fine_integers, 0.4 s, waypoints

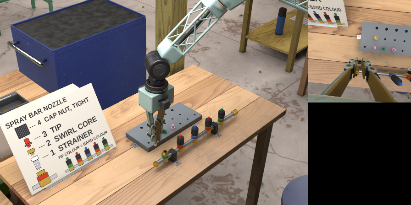R 935 266 109, 1 1 -100, -72 -70 -1, 16. Base. Camera 890 1667 1248, 3 -82 -57, -100 -4 0
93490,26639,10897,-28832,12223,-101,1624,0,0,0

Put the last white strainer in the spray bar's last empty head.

90321,30948,14040,-29063,11882,-1,1260,-14,-38,10
